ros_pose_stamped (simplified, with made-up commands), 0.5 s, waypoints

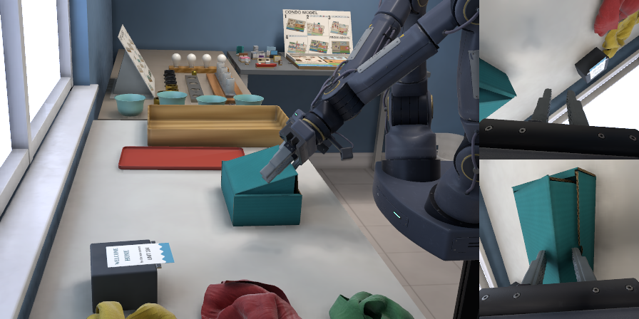R 458 7 112, 59 0 -80, -80 0 -59, 39. L 543 210 158, 73 23 -65, 29 75 59, 23. Base. Camera 791 1366 596, -15 -93 -33, -99 15 4
right_pose: {position: {x: 0.4584, y: 0.0072, z: 0.1119}, orientation: {x: -0.670, y: 0.673, z: -0.220, w: 0.222}}
right_gripper: {position: 0.0392}
left_pose: {position: {x: 0.5430, y: 0.2102, z: 0.1582}, orientation: {x: 0.262, y: 0.869, z: 0.236, w: 0.347}}
left_gripper: {position: 0.0233}
base: {forward: 0.0000, left: 0.0000, turn_left: 0.000}

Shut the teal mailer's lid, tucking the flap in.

right_pose: {position: {x: 0.4463, y: 0.0073, z: 0.0995}, orientation: {x: -0.697, y: 0.699, z: -0.113, w: 0.116}}
right_gripper: {position: 0.0565}
left_pose: {position: {x: 0.5567, y: 0.2184, z: 0.1604}, orientation: {x: 0.298, y: 0.863, z: 0.265, w: 0.311}}
base: {forward: -0.0008, left: 0.0004, turn_left: 0.000}
